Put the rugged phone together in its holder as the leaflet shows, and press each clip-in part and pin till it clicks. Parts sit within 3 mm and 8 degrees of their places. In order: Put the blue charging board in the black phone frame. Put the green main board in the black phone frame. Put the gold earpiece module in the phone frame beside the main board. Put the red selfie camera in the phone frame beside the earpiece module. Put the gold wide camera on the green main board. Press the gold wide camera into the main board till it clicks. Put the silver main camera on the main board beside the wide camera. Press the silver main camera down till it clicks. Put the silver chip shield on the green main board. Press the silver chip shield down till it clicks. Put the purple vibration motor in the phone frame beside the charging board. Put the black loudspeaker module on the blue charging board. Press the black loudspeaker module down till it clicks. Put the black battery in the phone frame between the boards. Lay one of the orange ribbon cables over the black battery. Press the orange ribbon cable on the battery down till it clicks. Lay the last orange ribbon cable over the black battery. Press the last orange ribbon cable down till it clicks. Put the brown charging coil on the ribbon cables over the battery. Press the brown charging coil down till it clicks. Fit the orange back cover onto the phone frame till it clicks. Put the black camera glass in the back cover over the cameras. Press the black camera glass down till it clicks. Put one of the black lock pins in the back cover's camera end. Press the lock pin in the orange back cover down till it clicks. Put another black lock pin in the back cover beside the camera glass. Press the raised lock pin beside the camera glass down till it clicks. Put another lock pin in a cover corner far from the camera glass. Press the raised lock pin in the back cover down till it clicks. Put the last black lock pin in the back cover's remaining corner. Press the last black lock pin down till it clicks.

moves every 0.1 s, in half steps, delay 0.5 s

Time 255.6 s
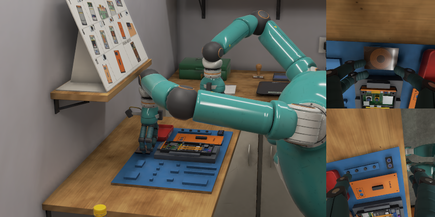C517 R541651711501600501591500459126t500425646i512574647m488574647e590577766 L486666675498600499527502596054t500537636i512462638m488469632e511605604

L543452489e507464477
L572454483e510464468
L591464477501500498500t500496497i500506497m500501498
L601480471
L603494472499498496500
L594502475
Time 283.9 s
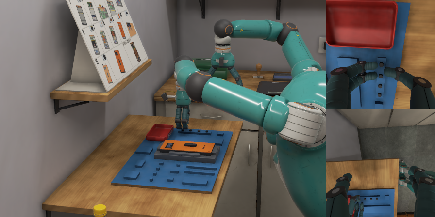C517 R555638757500600501597500476126t500425646i512574647m488574647e622593787 L516665719498600493526507596011t500515629i512487631m488487630e526606648

hold
L500504500
Lt500495500i500504500m500504500
Li500505500m500505500
Lt500495500i500505500
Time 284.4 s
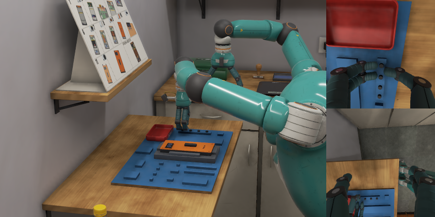C517 R555638757500600501597500476126t500425646i512574647m488574647e622593787 L516667719498600493526507596011t500515629i512487631m488487630e526607648

Lt500499500i500505500m500505500
Lt500501499i500500499m500505500
Lt500499499i500501499m500499500
Lt500497498i500502498m500500499
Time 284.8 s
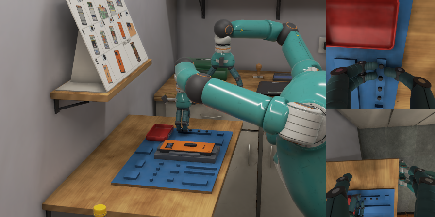C517 R555638757500600501597500476126t500425646i512574647m488574647e622593787 L516668719498600493526507596005t500511630i512489631m488489630e526607648

Lt500496498i500503499m500500499
hold
Li500504498
hold
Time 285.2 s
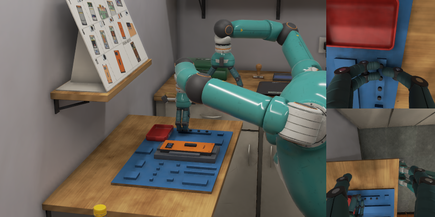C517 R555638757500600501597500476126t500425646i512574647m488574647e622593787 L516668719498600493526507596002t500512630i512491631m488494630e526607648

hold
Lt500498499i500502499
Lt500499500i500500501
Lt500502500i500498500m500498500
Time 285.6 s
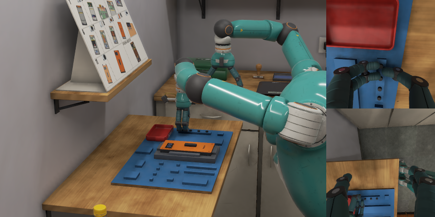C517 R555638757500600501597500476126t500425646i512574647m488574647e622593787 L516668719498600494526507596002t500511630i512490631m488493630e526607648

Lt500503500i500497500m500497500
Lt500504500i500496500m500496500
Lm500495501
Li500499500
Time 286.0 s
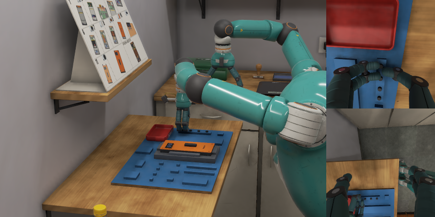C517 R555638757500600501597500476126t500425646i512574647m488574647e622593787 L516668719498600493526507596002t500511630i512490631m488494630e526607648

hold
Li500500499m500498500
L500498500m500499500
hold
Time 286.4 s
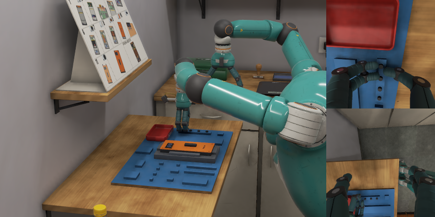C517 R555638757500600501597500476126t500425646i512574647m488574647e622593787 L516668719498600493526507596009t500514630i512487631m488490630e526607648

hold
L500502500
hold
hold
hold
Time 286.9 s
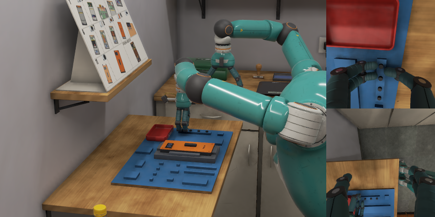C517 R555638757500600501597500476126t500425646i512574647m488574647e622593787 L516668719498600493526507596011t500515630i512486630m488487630e526607648

Lt500494500i500505500m500505500
hold
Li500505500m500505500
Lt500501499i500505500m500505500
Lt500500499i500501500m500502500
Lt500498498i500502498m500500499
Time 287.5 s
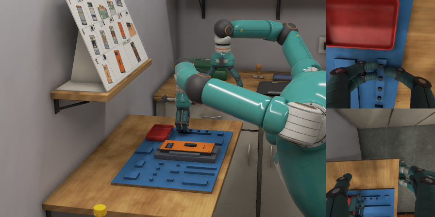C517 R555638757500600501597500476126t500425646i512574647m488574647e622593787 L516668719498600493526507596007t500512630i512488631m488489630e526607648

Lt500496498m500500499
hold
Lt500496498i500503498m500501499
hold
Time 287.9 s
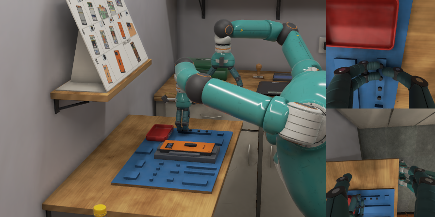C517 R555638757500600501597500476126t500425646i512574647m488574647e622593787 L516668719498600493526507596003t500512630i512491631m488494631e526607648

hold
Lt500498499i500502499
Lt500501500i500501500m500500501
Lt500502500i500498500m500498501
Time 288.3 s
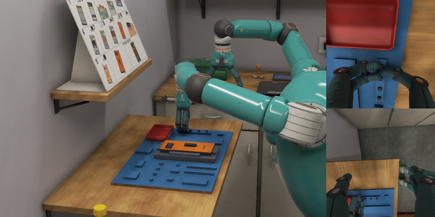C517 R555638757500600501597500476126t500425646i512574647m488574647e622593787 L516668719498600494526507596002t500511630i512490631m488494629e526607648

Lt500503500i500497500m500496500
Lt500503500i500496500m500494500
Lm500495501
Li500499500m500496501
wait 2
L499498502
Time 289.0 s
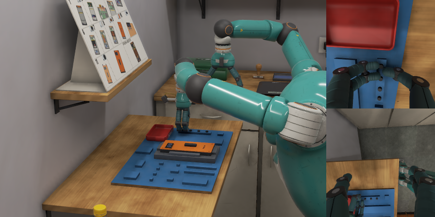C517 R555638757500600501597500476126t500425646i512574647m488574647e622593787 L516668719498600493526507596006t500513630i512488631m488492629e526607648

hold
L500500500
hold
hold
L500502500
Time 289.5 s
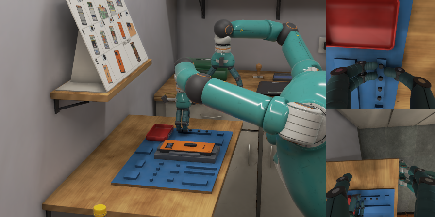C517 R555638757500600501597500476126t500425646i512574647m488574647e622593787 L516668719498600493526507596011t500514630i512486631m488487630e526607648

hold
hold
L500500500
hold
Lt500494500i500505500m500505500
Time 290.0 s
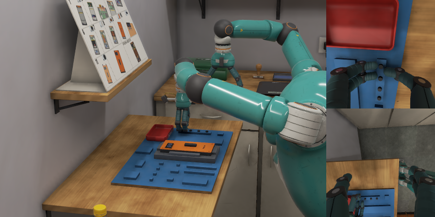C517 R555638757500600501597500476126t500425646i512574647m488574647e622593787 L516668719498600493526507596011t500514630i512486631m488487630e526607648

hold
Li500505500m500505500
Lt500501500i500505500m500505500
Li500501499m500505500
Lt500498498i500502498m500500499
Lt500495497i500502498m500500499
hold
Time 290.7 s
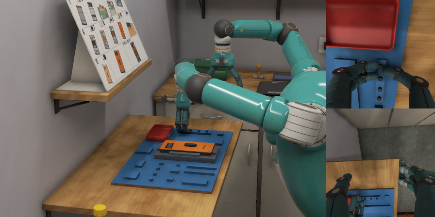C517 R555638757500600501597500476126t500425646i512574647m488574647e622593787 L516668719498600494526507596003t500511630i512490631m488491630e526607648

Li500504498
hold
hold
hold
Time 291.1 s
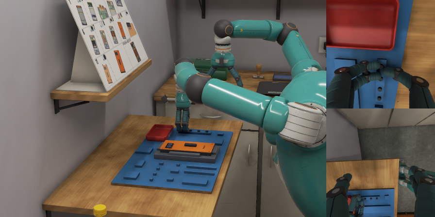C517 R555638757500600501597500476126t500425646i512574647m488574647e622593787 L516668719498600493526507596002t500511630i512490631m488494630e526607648

hold
L499500497
hold
hold
Lt500498499i500502499
